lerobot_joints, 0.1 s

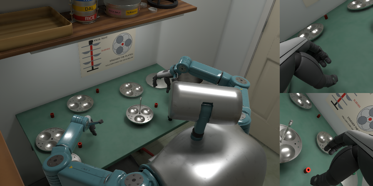R joints 89 62 -72 93 74 -62 17, 599 -335 182, 0 0 -100, 97 26 0, 70, tips 15 5 124, 21 89 126, 4 89 125. L joints 82 31 -86 77 70 -41 41, 631 91 55, -10 -33 -94, -96 26 1, 31, tips 15 -24 124, 21 -69 125, 4 -71 125. Torso joints 249. Base. Camera -206 500 1042, 60 -51 -62, -61 -79 6
{"right_j1.pos": 88.6, "right_j2.pos": 61.5, "right_j3.pos": -72.2, "right_j4.pos": 93.4, "right_j5.pos": 74.1, "right_j6.pos": -62.1, "right_j7.pos": 17.5, "right_grip.pos": 72, "right_thumb_x.pos": 15.2, "right_thumb_y.pos": 4.8, "right_thumb_z.pos": 124.2, "right_index_x.pos": 21.3, "right_index_y.pos": 89.4, "right_index_z.pos": 125.6, "right_middle_x.pos": 4.0, "right_middle_y.pos": 89.4, "right_middle_z.pos": 125.1, "left_j1.pos": 81.8, "left_j2.pos": 31.4, "left_j3.pos": -85.7, "left_j4.pos": 76.8, "left_j5.pos": 69.6, "left_j6.pos": -40.7, "left_j7.pos": 40.8, "left_grip.pos": 33, "left_thumb_x.pos": 15.4, "left_thumb_y.pos": -23.7, "left_thumb_z.pos": 123.9, "left_index_x.pos": 21.0, "left_index_y.pos": -69.3, "left_index_z.pos": 125.2, "left_middle_x.pos": 4.3, "left_middle_y.pos": -70.6, "left_middle_z.pos": 125.1, "t1.pos": 248.8, "forward.pos": 0.0, "left.pos": 0.0, "turn_left.pos": 0.0}

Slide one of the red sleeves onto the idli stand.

{"right_j1.pos": 88.6, "right_j2.pos": 61.5, "right_j3.pos": -72.2, "right_j4.pos": 93.3, "right_j5.pos": 74.1, "right_j6.pos": -62.2, "right_j7.pos": 17.6, "right_grip.pos": 73, "right_thumb_x.pos": 15.3, "right_thumb_y.pos": 4.4, "right_thumb_z.pos": 124.2, "right_index_x.pos": 21.3, "right_index_y.pos": 89.9, "right_index_z.pos": 125.5, "right_middle_x.pos": 4.1, "right_middle_y.pos": 89.6, "right_middle_z.pos": 125.1, "left_j1.pos": 79.5, "left_j2.pos": 38.1, "left_j3.pos": -81.9, "left_j4.pos": 75.9, "left_j5.pos": 83.0, "left_j6.pos": -39.5, "left_j7.pos": 24.3, "left_grip.pos": 36, "left_thumb_x.pos": 15.4, "left_thumb_y.pos": -21.9, "left_thumb_z.pos": 123.8, "left_index_x.pos": 21.0, "left_index_y.pos": -70.9, "left_index_z.pos": 125.1, "left_middle_x.pos": 4.3, "left_middle_y.pos": -71.5, "left_middle_z.pos": 125.0, "t1.pos": 248.7, "forward.pos": 0.0, "left.pos": 0.0, "turn_left.pos": 0.0}
